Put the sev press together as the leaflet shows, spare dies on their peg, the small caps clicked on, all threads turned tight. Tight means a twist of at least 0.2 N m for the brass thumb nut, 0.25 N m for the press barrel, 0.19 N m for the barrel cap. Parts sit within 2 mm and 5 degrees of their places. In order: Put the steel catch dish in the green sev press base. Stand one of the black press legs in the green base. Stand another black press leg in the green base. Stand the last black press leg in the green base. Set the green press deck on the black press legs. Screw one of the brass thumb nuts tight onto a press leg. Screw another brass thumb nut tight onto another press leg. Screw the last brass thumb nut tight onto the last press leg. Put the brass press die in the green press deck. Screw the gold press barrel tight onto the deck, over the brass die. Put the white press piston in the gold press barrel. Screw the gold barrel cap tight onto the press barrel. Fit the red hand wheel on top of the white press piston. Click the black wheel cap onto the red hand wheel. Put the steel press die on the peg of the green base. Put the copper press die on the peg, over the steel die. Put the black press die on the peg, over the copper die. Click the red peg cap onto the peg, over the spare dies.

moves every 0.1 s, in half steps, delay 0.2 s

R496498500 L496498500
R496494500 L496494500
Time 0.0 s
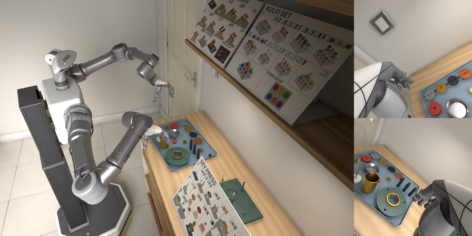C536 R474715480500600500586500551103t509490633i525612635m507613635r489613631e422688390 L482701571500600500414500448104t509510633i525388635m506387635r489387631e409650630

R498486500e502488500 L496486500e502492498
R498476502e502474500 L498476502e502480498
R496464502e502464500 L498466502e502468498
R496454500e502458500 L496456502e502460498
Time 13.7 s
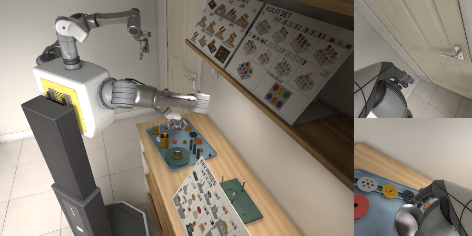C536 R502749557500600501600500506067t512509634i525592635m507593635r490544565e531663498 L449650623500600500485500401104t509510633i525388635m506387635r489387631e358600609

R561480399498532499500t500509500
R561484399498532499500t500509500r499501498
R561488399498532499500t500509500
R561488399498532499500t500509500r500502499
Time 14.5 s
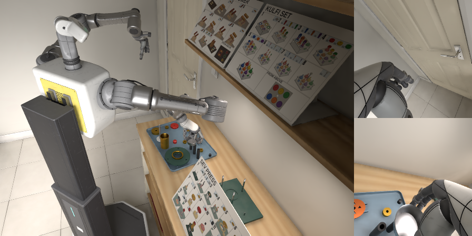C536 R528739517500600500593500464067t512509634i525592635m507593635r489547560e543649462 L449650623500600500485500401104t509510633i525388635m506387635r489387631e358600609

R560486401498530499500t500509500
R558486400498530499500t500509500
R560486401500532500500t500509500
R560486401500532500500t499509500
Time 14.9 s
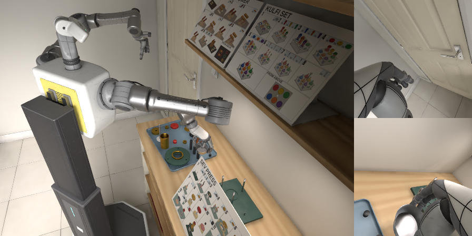C536 R540737496500600500583500444067t512509634i525592635m507593635r489547560e544639445 L449650623500600500485500401104t509510633i525388635m506387635r489387631e358600609

R560486401500530500500t499509500
R561486399498530499500t499510500
R561486399498530499500t499510499
R560486401500530500500t499510499
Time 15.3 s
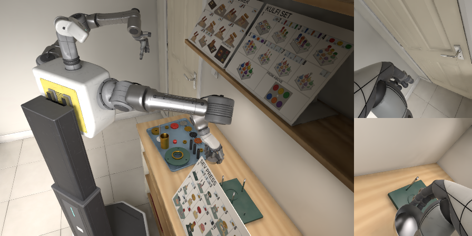C536 R553735476499600500569501427067t512509634i525592635m507593635r489547560e541628431 L449650623500600500485500401104t509510633i525388635m506387635r489387631e358600609

R559486402500530500500t499509499
R559490402498530499500t499509500
R550502415498526499500t499509500
R536518437501520498500t499509500
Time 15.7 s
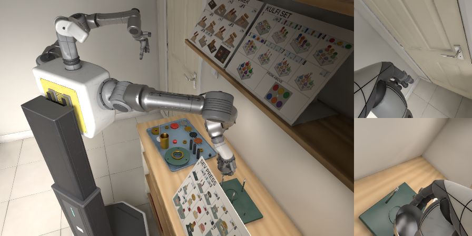C536 R567733455499600500551501414067t512509634i525592635m507593635r489547560e538618422 L449650623500600500485500401104t509510633i525388635m506387635r489387631e358600609

R519520465501512498500t499509500
R506510485t499509500
Rt499509500
Rt499509500i500496500
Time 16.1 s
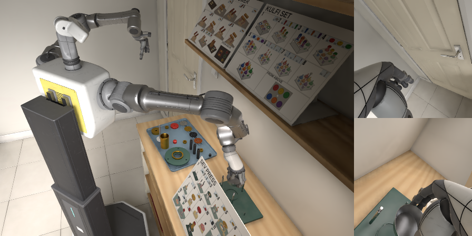C536 R575736442500600500538501407067t512509634i525592635m507593635r489547560e537618420 L449650623500600500485500401104t509510633i525388635m506387635r489387631e358600609

Rt499509500
R496498498t499509500
Rt499509500
R496500498t499509499
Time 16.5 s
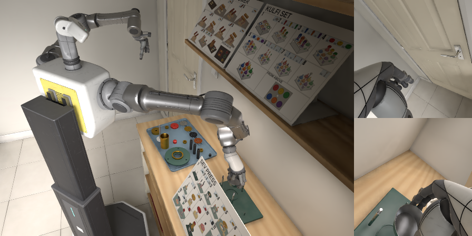C536 R575736442500600500537500407067t512509634i526592635m507593635r489547560e537618420 L449650623500600500485500401104t509510633i525388635m506387635r489387631e358600609

Rt499509499
Rt499509499
Rt498509500
Rt498509500
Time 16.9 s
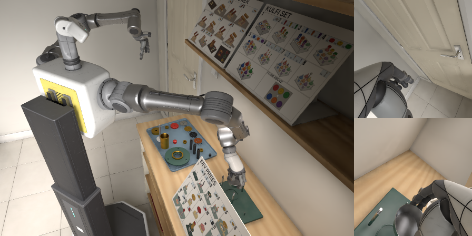C536 R575736442500600500537500407067t512509634i526592635m507593635r489547560e537618420 L449650623500600500485500401104t509510633i525388635m506387635r489387631e358600609

R496498500t498509500
R498510504t498509500
R501524507t498509500
R500538504t498509500
R497550501t498509500
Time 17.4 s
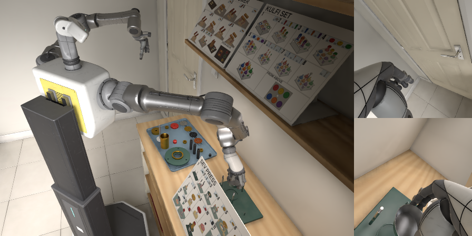C536 R575738442500600500537500407067t512509634i526592635m507592635r489547560e537619420 L449650623500600500485500401104t509510633i525388635m506387635r489387631e358600609

R496564498t498509500
R498572499t498509499
R497564501t498510499
R496548500t498509499
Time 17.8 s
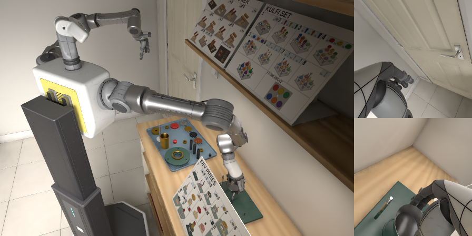C536 R575750442500600500537500407067t512509634i526592635m507592635r489547560e539628423 L449650623500600500485500401104t509510633i525388635m506387635r489387631e358600609

R496530498t498509500
R496520498t498509500e502520513
Rt498509500e505510516
R497502501t498509500
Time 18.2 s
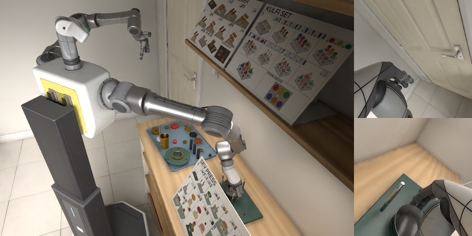C536 R575760442500600500537500407067t512509634i526592635m507592635r489547560e540637426 L449650623500600500485500401104t509510633i525388635m506387635r489387631e358600609

Rt498509500
Rt498509500
Rt498509499
Rt498509499
Rt498509499
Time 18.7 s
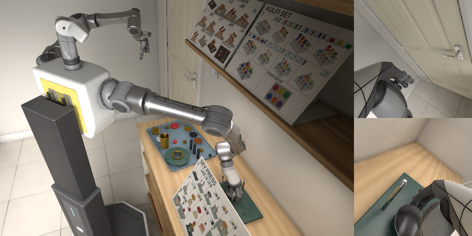C536 R575761443500600500537500407067t512509634i526592635m507592635r489547560e540638427 L449650623500600500485500401104t509510633i525388635m506387635r489387631e358600609

R497494501t498509500
Rt498509500
Rt498509500
R496498498t498509500
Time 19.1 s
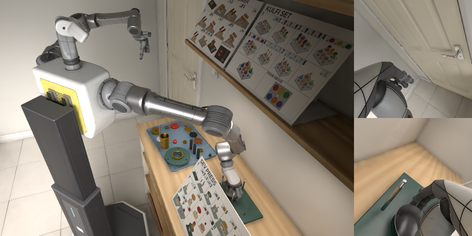C536 R575761443500600500537500407067t512509634i526592635m507592635r489547560e540638427 L449650623500600500485500401104t509510633i525388635m506387635r489387631e358600609

Rt498509500
Rt499505500i500498500m500498500
Rt500500499i500499500m500499500
Rt500499500i500501500m500501500
hold
Rt500500501i500502500m500502500
